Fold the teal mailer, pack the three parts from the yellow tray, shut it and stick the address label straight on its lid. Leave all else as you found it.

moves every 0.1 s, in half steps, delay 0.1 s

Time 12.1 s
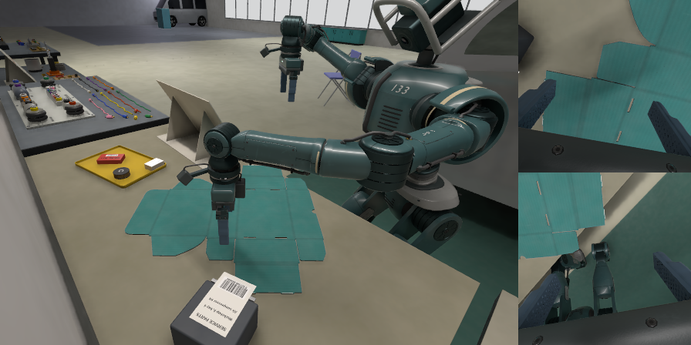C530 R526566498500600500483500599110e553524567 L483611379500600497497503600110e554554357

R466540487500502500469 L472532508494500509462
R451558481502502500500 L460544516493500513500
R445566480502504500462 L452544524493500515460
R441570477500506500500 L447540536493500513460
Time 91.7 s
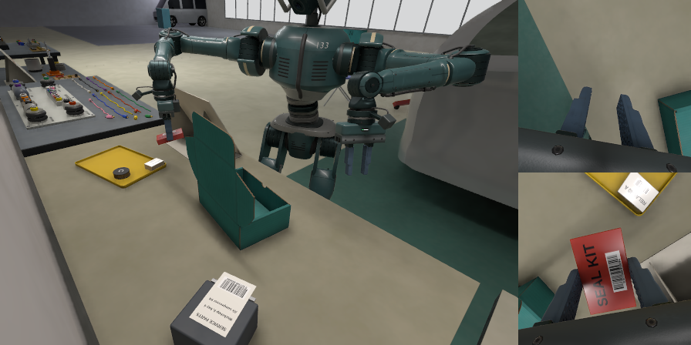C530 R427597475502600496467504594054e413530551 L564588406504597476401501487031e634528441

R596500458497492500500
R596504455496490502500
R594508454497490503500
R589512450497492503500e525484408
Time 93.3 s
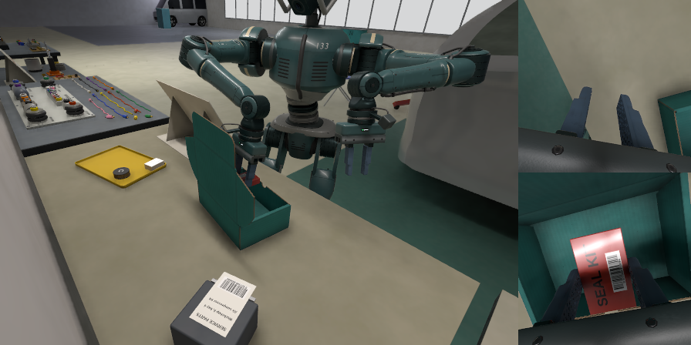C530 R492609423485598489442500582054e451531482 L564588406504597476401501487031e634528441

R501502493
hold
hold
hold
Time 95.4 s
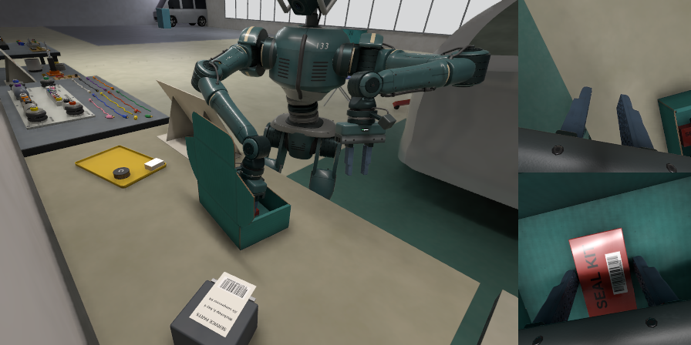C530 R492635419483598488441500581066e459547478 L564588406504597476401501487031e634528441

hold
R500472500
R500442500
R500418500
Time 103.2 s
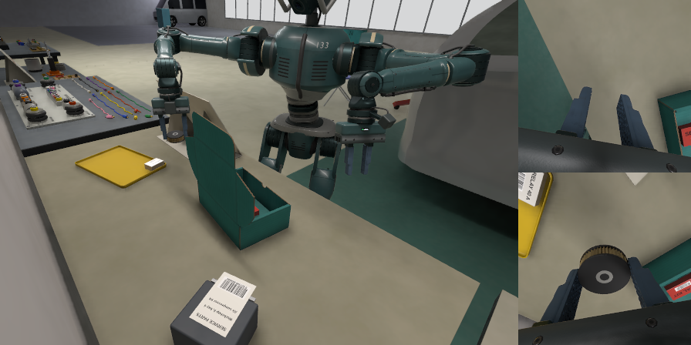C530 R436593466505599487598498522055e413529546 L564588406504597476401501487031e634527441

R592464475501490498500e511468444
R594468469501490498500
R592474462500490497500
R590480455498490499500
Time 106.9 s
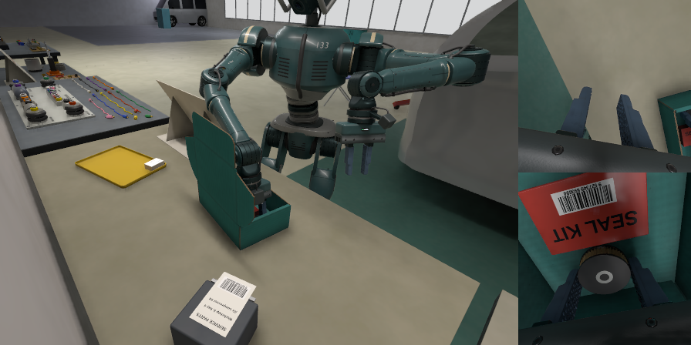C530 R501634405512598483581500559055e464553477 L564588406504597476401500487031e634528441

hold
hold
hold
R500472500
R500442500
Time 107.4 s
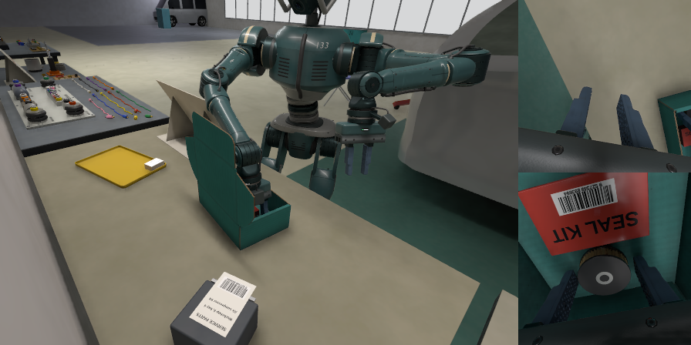C530 R501635405512598483581500559067e464553477 L564588406504597476401500487031e634528441

R500418500
R498408509e472438502
R491414532503498503500
R481432560506492505503
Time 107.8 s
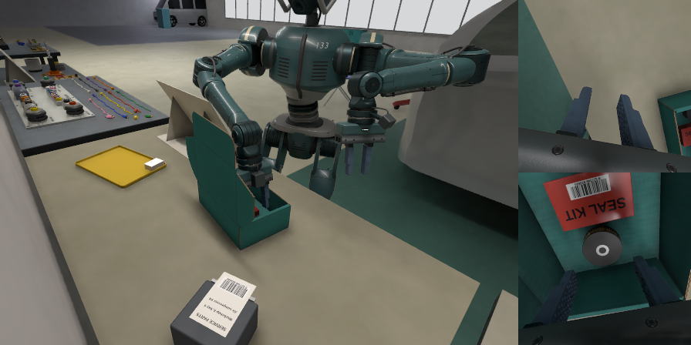C530 R501618406512598483581500559067e459542478 L564588406504597476401500487031e634528441

R474460580508488506500
R468486594509488508500
R463496597509488508500
R456496596509488508504
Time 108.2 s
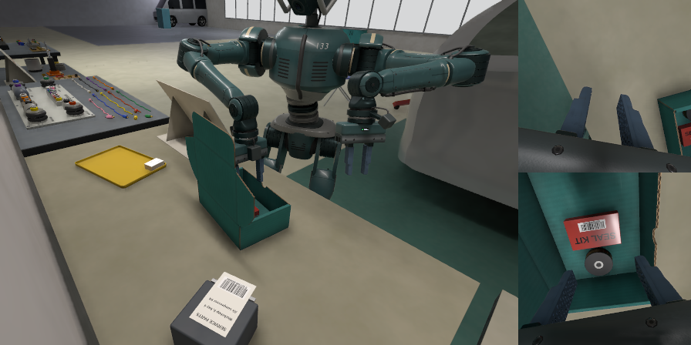C530 R496608422508599488576502565070e446532485 L564588406504597476401500487031e634528442

R448492592509488505500
R441490586509488505500
R434488581508490506500e447476563
R428486576506490505504
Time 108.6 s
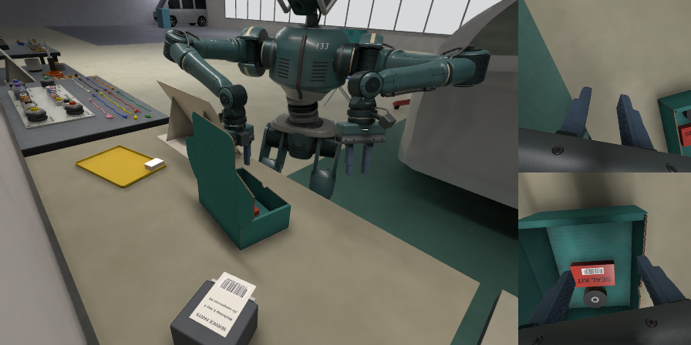C530 R485606442504600494570501571074e433527497 L564588406504597476401500487031e634528441

R422482570506490505500
R417480564507490504500
R414478556507492504500
R411478550505492504503
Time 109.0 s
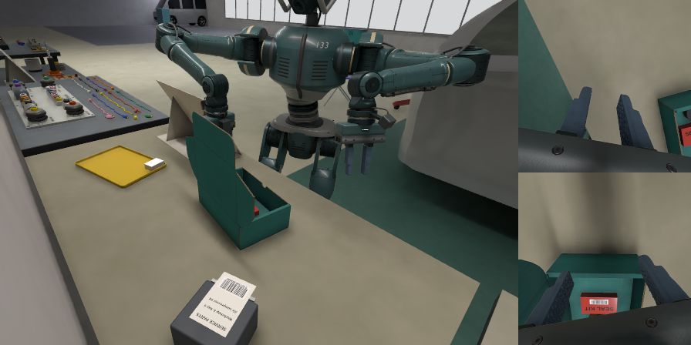C530 R468602458501600498565501576078e422524514 L564588406504597476401500487031e634528441

R407478545505492504500e472496583
R404478539503492503500e480498577
R404478534503492503500
R400480531503494503503
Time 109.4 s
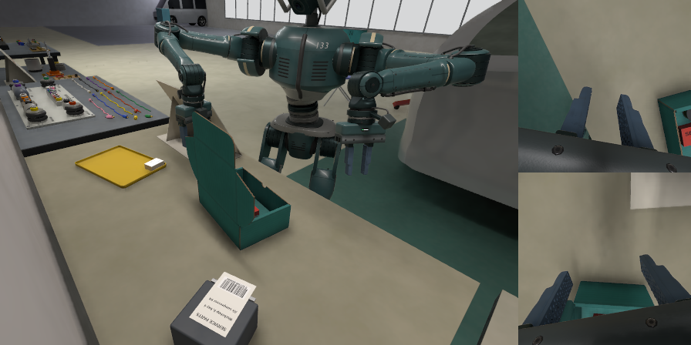C530 R447597467499600500560501580081e415524533 L564588406504597476401500487031e634528441

R399484527502494501500
R398488524502494501500
R400496523502494501500
R403506522500494500500
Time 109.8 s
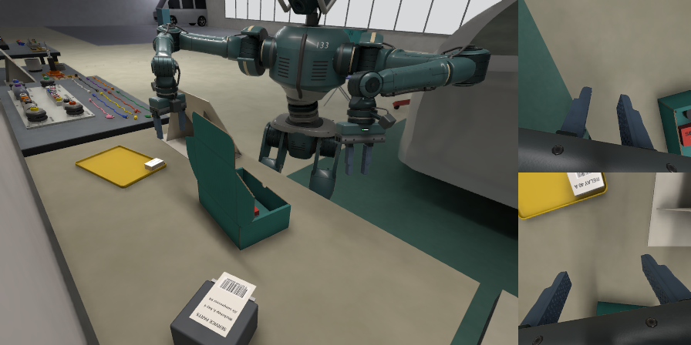C530 R425593473498600501556500583084e413527546 L564588406504597476401500487031e634527441

R413530529500496500500
R428554533500496500500
R459566533498496499500
R490566531498496499500e502510520
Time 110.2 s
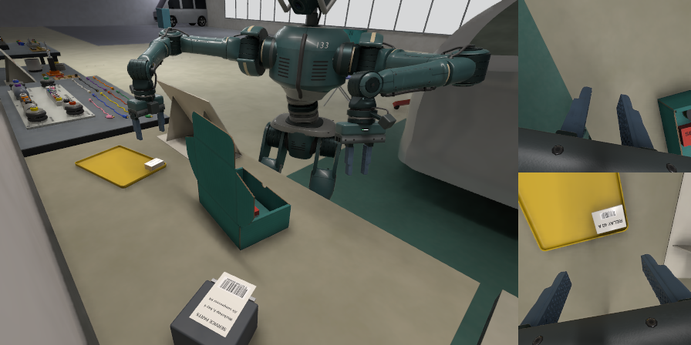C530 R406600479499600501552500585084e413531553 L564588406504597476401500487031e634527441

R505554525498498499500
R509540518
R507522511
hold
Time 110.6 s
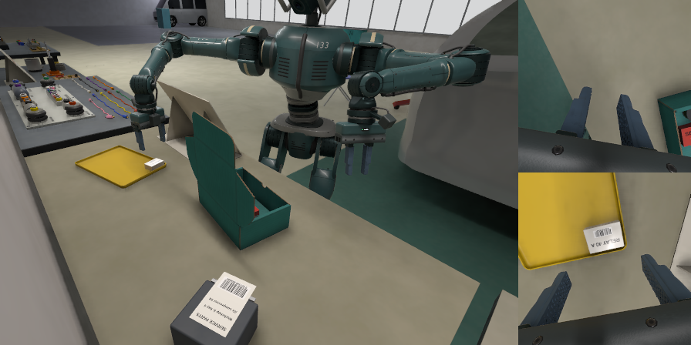C530 R405612485500600500551500586084e413533556 L564588406504597476401500487031e634527441

hold
hold
R495520503500498500497
R486542507500498500496
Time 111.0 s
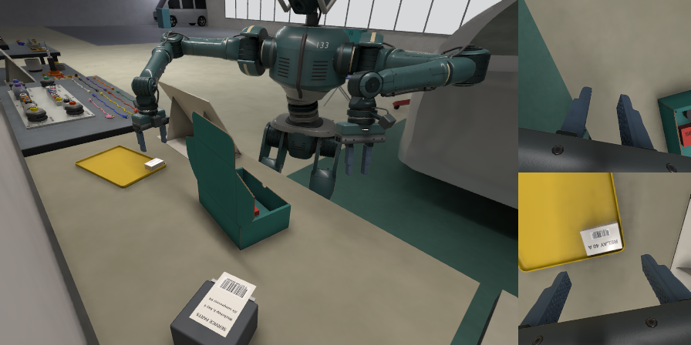C530 R406613485500600500551500586084e413534556 L564588406504597476401500487031e634527441

R482554509
R485558508e499518489 Le500498500
R489554507e501518490
R495548503
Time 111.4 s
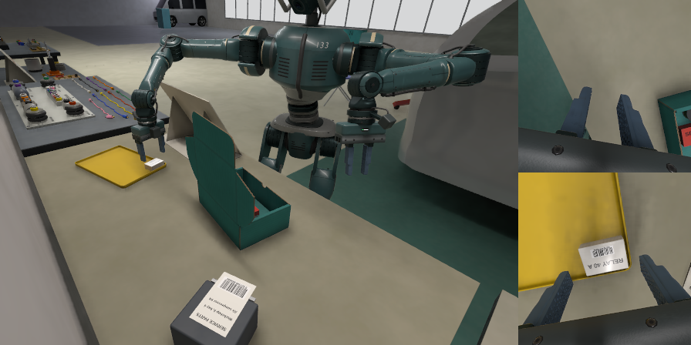C530 R402625487500600500551500586080e413536554 L564588406504597476401501487031e634527441

R498536499
R500526500
R502514501
hold
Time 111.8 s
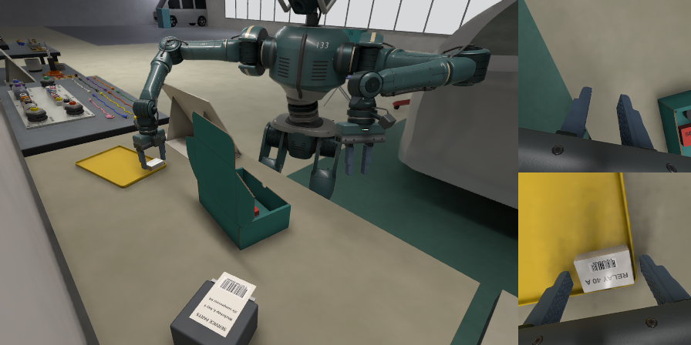C530 R402632487500600500551500586080e413538551 L564588406504597476401500487031e634527441

R500500500
R498500499500500500477
hold
R500500500
hold
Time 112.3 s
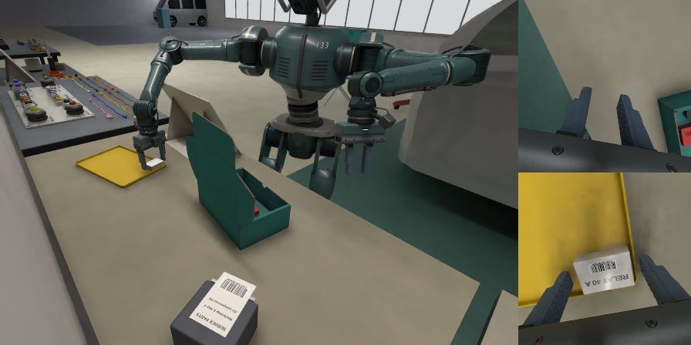C530 R402633487500600500551500586080e413538551 L564588406504597476401500487031e634527441

hold
hold
hold
hold
hold
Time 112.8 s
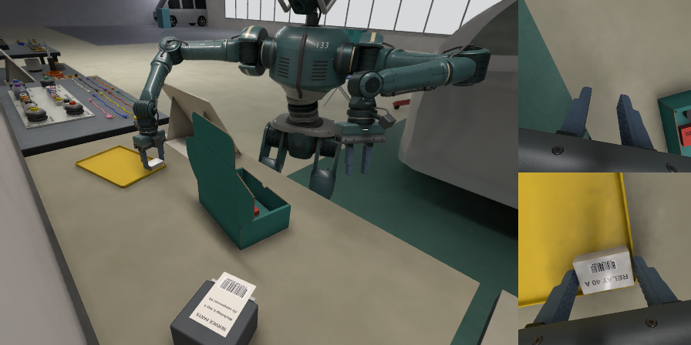C530 R402633487500600500551500586060e413538551 L564588406504597476401500487031e634527441

hold
R500500500500500500497
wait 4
R500474500
R504448498
R522432490498502499500
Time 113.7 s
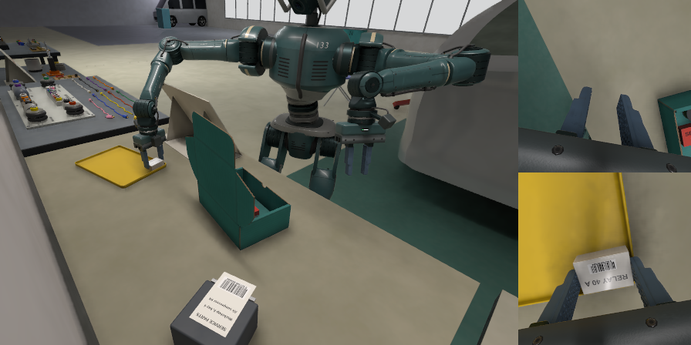C530 R402631487500600500551500586059e413538552 L564588406504597476401501487031e634527441

R541430479497504500500
R561444468496506499500
R578460461494508498500
R583468457494508498500
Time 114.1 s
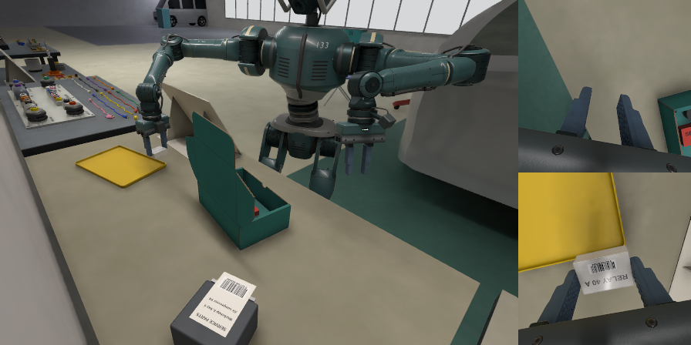C530 R410617483500600498553502585059e413536555 L564588406504597476401500487031e634527441

R586470457496508499500e500486463
R586470457496508499500e500484453
R586468457497508497500e502482452
R587468459497510497500
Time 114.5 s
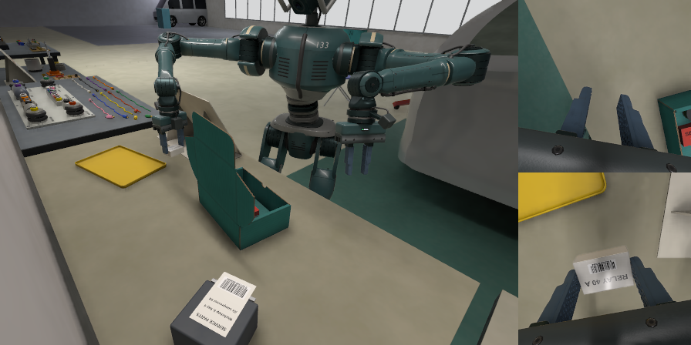C530 R429610474501600494558505581059e413533548 L564588406504597476401501487031e633527441

R587470459498510499500
R586470457498510499500
R584472456500510497500
R586474454501512498500
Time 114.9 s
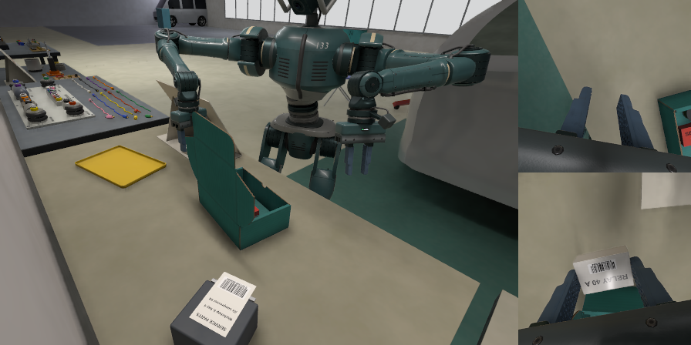C530 R448603465501600493564505577059e414530534 L564588406504597476401501487031e634527441

R584478450501512498500e531478414
R580488445503512500500
R574502437503514500500
R564520431503514500500
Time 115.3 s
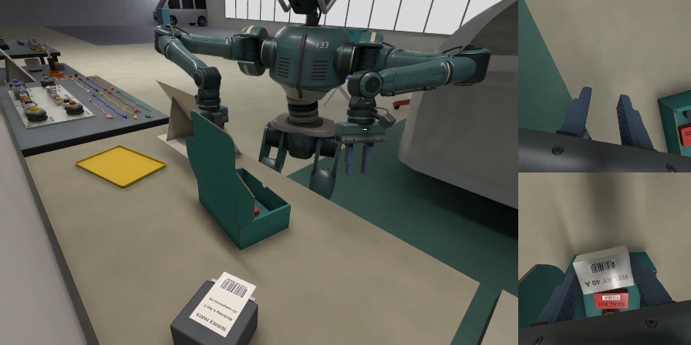C530 R467598454501600494571503571059e421526515 L564588406504597476401501487031e633527441

R552532429503514500500
R539538436504512501500
R526536444504512501500
R519532456503510500500
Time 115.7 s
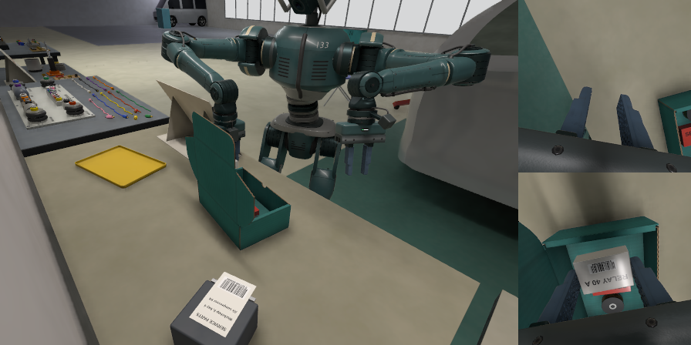C530 R479604439500600498578501563059e433529497 L564588406504597476401501487031e633527441

R511524468502506501500
R505512481
hold
R500500500498500499500
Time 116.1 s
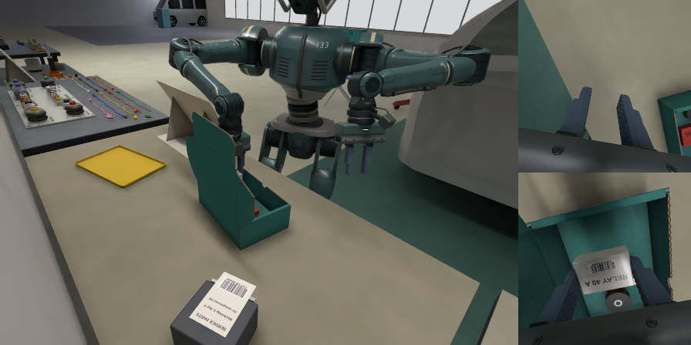C530 R482610432499600500581500559059e440533490 L564588406504597476401500487031e634527441

R499500502
R499504502
R497524500
R497546500
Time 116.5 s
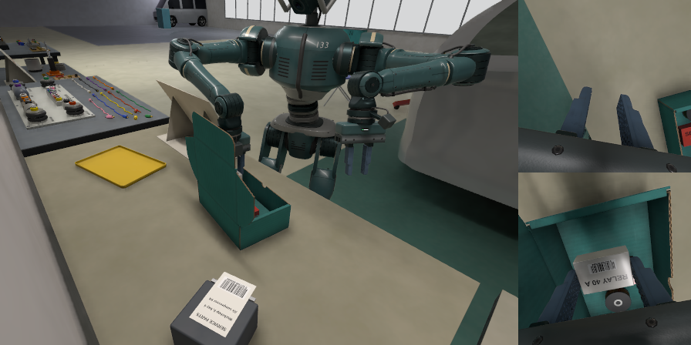C530 R482610432500600500581500559059e439533490 L564588406504597476401500487031e634527441

R500562500
R500570500
R499566502e513528490
R500556500
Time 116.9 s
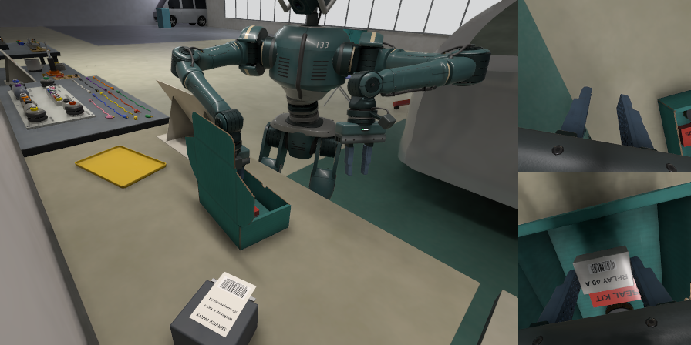C530 R482623432500600500581500559059e441540489 L564588406504597476401500487031e634527441

R500542500
R500530500
R500514500
hold
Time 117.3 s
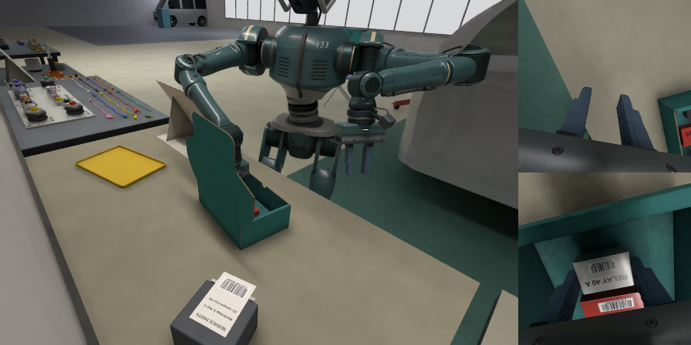C530 R482633432500600500581500559059e443545488 L564588406504597476401501487031e634527441

hold
R500502500500500500512
hold
hold
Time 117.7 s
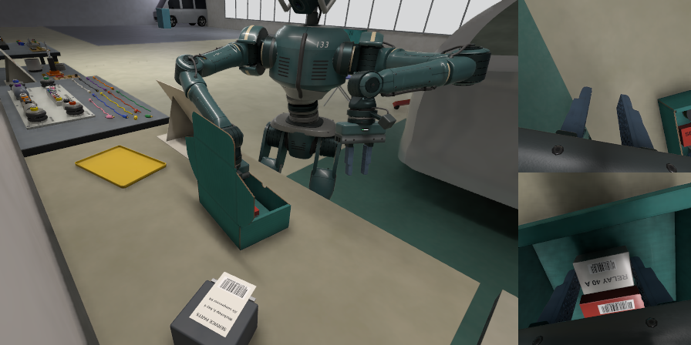C530 R482633432500600500581500559064e443545488 L564588406504597476401500487031e633527441

hold
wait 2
R500474500
R500448500
R500428500
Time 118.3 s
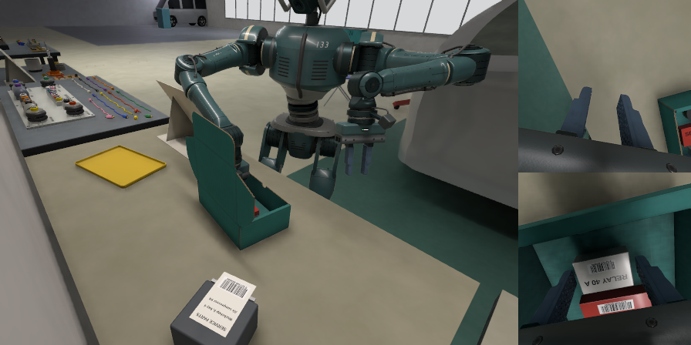C530 R482631432500600500581500559071e442544488 L564588406504597476401501487031e633527441

R500418500
R500418500
R503426503
R509440518
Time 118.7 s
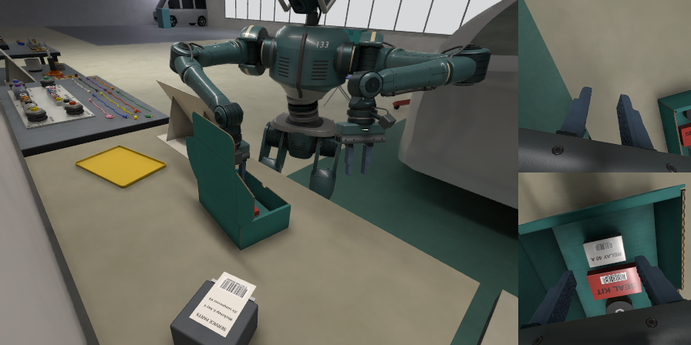C530 R482614432500600499581500559071e439535490 L564588406504597476401500487031e633527441

R515452538
R520452551
R520448556
R519452552
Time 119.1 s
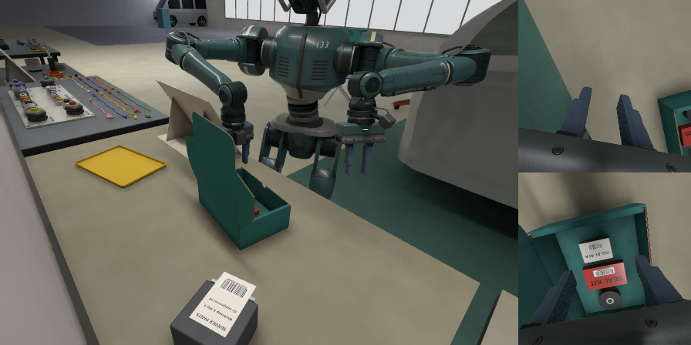C530 R485602439500600499581500559071e436528494 L564588406504597476401500487031e633527441

R516462543e490470518
R511478525
hold
hold
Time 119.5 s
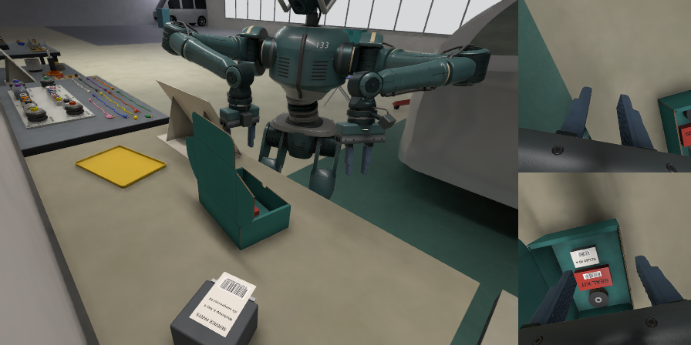C530 R488594449500600499581501559071e433522498 L564588406504597476401500487031e634527441

hold
hold
B500502497
B501506491
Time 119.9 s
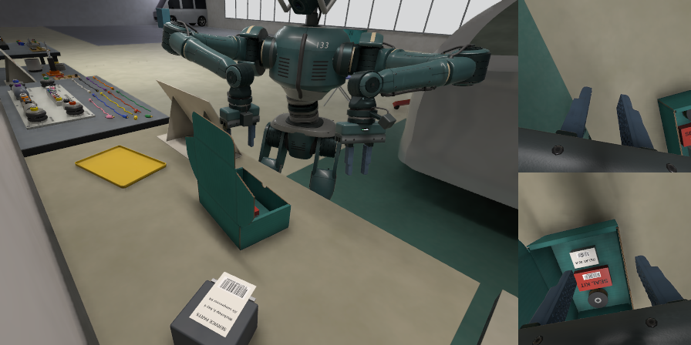C530 R488594449500600500581500559071e433522498 L564588406504597476401500487031e634527441

B503512485
B504516479
B505520473
R500500500500502500500 B506524467
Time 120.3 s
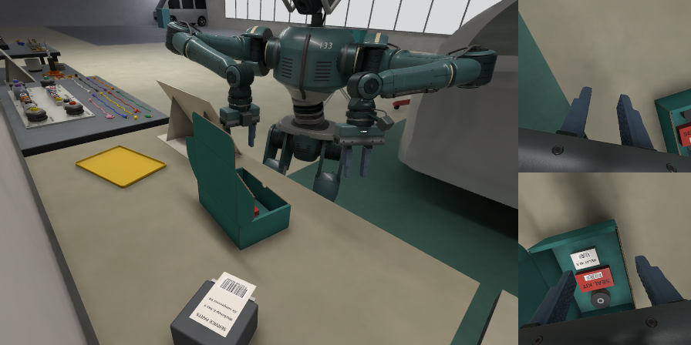C530 R488594449500600500584500554071e435522500 L562588402502597476400500492031e633527435

B507527463
B507530459
B508533456
B509534453
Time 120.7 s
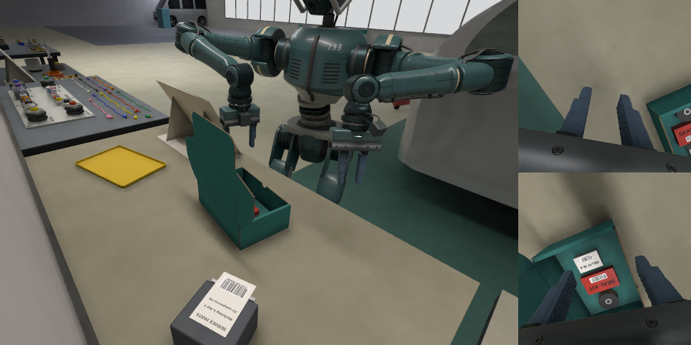C530 R488594449500600500590500543071e441522506 L556588394500597476400501504031e631527420

B509535451
B509536450
R500500500 B509537450
B509536451
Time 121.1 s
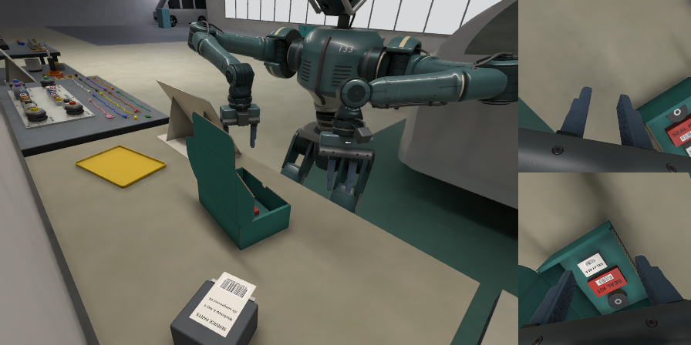C530 R488594450500600500596500529071e450522513 L546588385496597476402501519031e625527399

B509535453
B509533455
B508531457
B507528461
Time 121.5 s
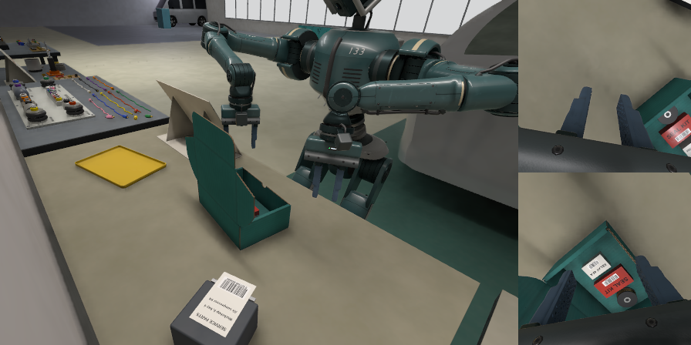C530 R488594450500600500599500515071e460522518 L537588378492597477406501533031e616527380

B506525466
B505522471
B504518476
B503513482
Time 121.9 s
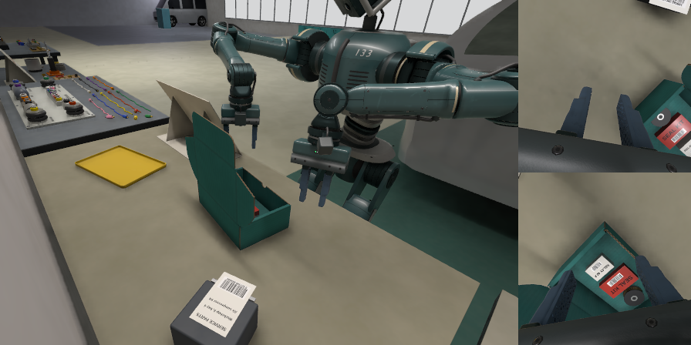C530 R488594450500600500600500504071e469522522 L529588373490597478410500543031e606527365

B502508488
B501504494
hold
hold
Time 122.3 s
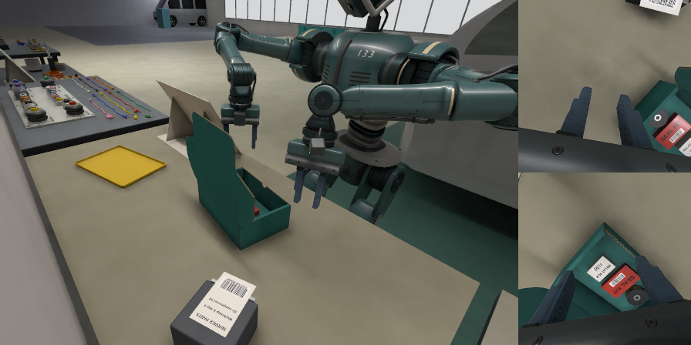C530 R488594451500600500600500502071e471522522 L527588373490597478411501545031e604527362

hold
E512500
E538500
E570500
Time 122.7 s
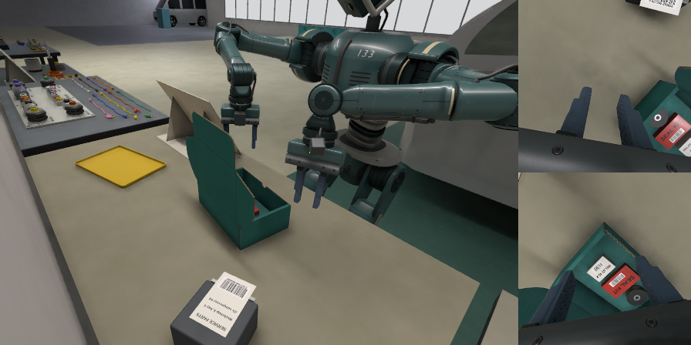C530 R488594451500600500600500502071e471522522 L527588373489597478411500545031e604527363

E593500
E597500
E580500
hold
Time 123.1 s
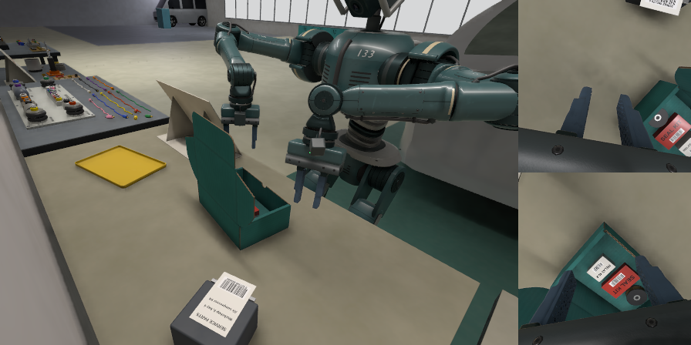C530 R488594451500600500600500502071e471522522 L527588373489597478411500545031e604527362

hold
hold
hold
hold
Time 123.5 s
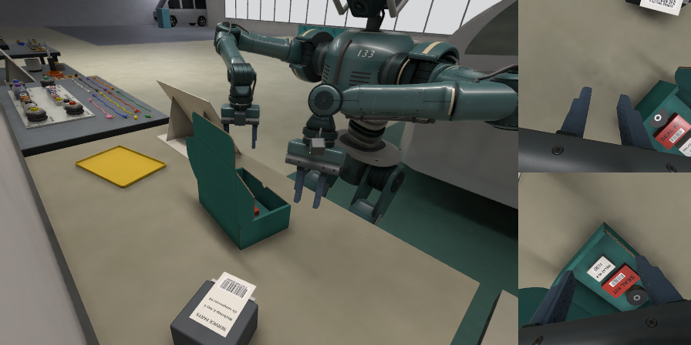C530 R488594451500600500600500502071e471522522 L527588373489597478411500545031e604527362

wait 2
R507508493490488497483 L486482512509488501496
R517514487478478496467 L474464523518476503492
R519516487473474496500 L466458527520470502500
R518516486473474496464 L465458529523470502487
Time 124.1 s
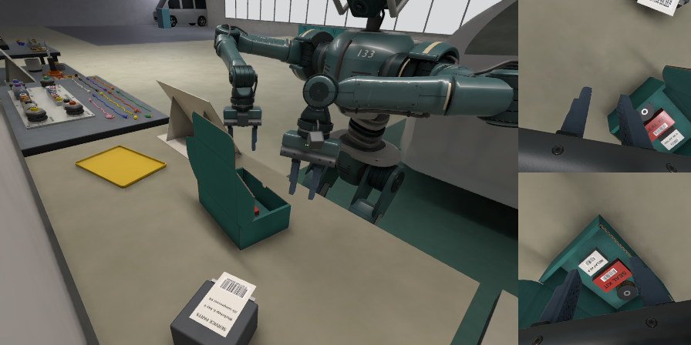C530 R491596449502599490599499513053e470524525 L523583376490598486406496534031e602526363

R519518484473474496500 L465458529523470502500
R519518484475474494475 L465458529522472503483
R518516486474474491500 L465460529524472505500
R518516486475474490487 L465460529527472504496
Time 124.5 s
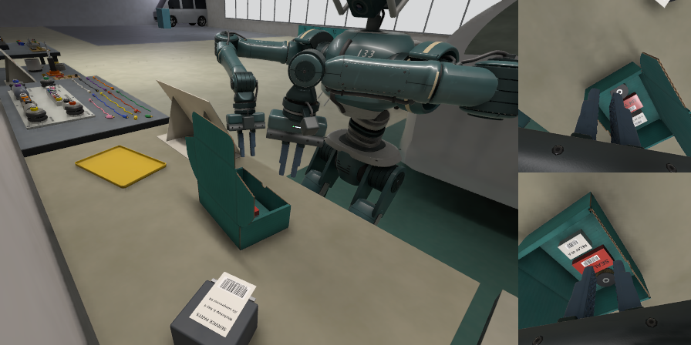C530 R495599445510595471595500533017e469530531 L516574382490599501401490511014e595524365

R519518487477474488500 L465460529527472504500
R520518485477474488493 L463460530524474505497
R518518486477474488500 L462460529524474505500
R515516486477476488500 L459460530525472506495
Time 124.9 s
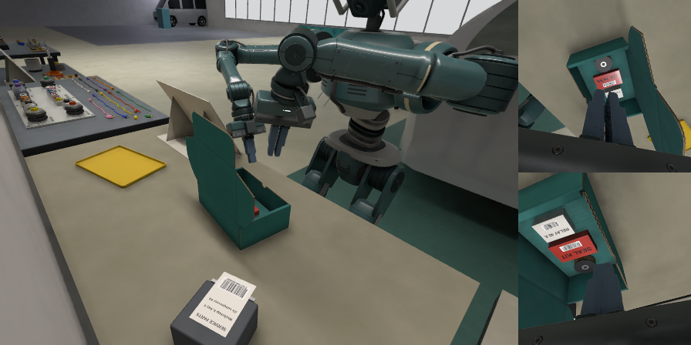C530 R499603442525587458586499551000e469538537 L508565389485597518402487489004e590523366

R510510493486486492500 L455460529525472506500
L453462528524472505500e475490511
R501500498 L454466526524472505500e477490511
L455468525524472505500
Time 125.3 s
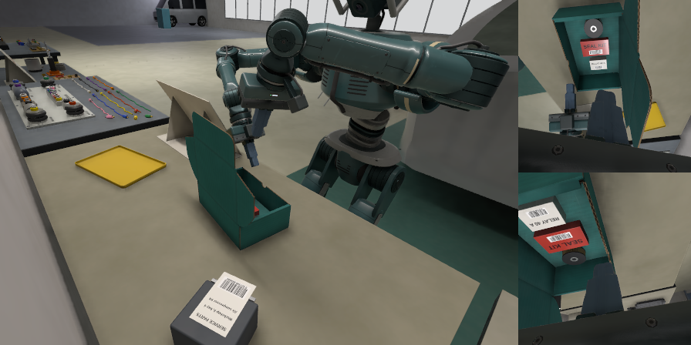C530 R501605441533582453581500558000e470543539 L498556395476592532407488465000e585522368

R500500500 L453470521524472505500
L453472518522472504500
L451478514518476503500
L448484504515482503500
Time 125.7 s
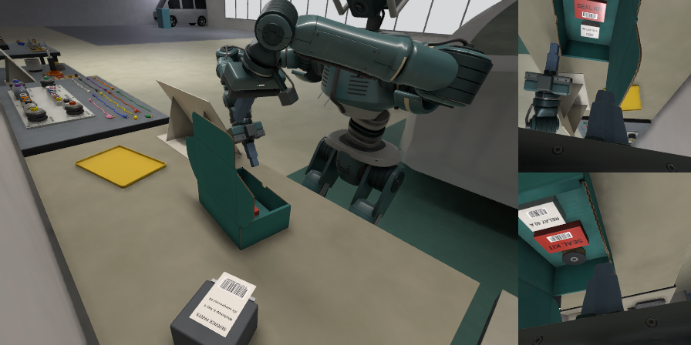C530 R501605441533582453581500558000e470543539 L487550400466584542417494445000e580521371

L454498492508490503500
L464508482502496501500
L480508486
hold
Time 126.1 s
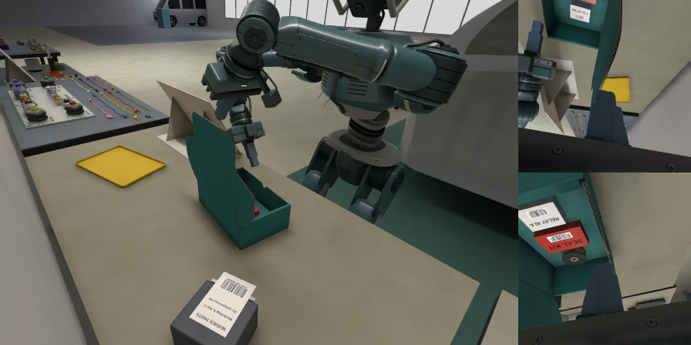C530 R501605441533582453581500558000e470543539 L478549398463582544421496439000e573522375

hold
hold
R502518501 L502510504
R505536503 L503520507
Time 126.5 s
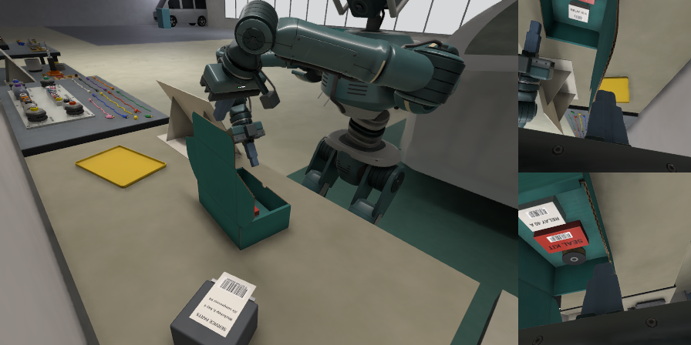C530 R501605441533582453581500558000e470543539 L478550398462582543421496439000e572522375

R506542502 L502522504
R502538501 L502520501
R500530500e500506493 L502516501
R502522501 L502512501
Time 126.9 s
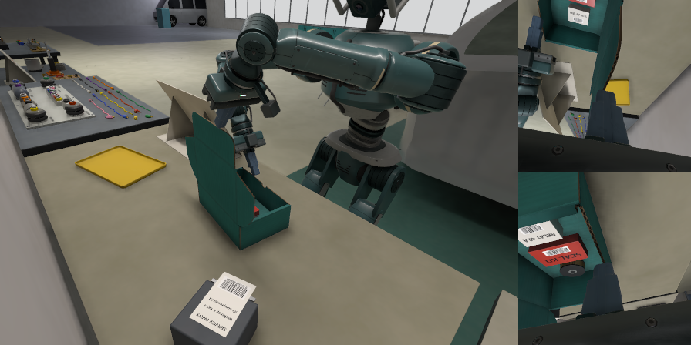C530 R501614441533582453581500558000e470547538 L479555399462582543421496439000e573525374

R500512500 L500506500
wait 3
L500506497
L500510497
hold
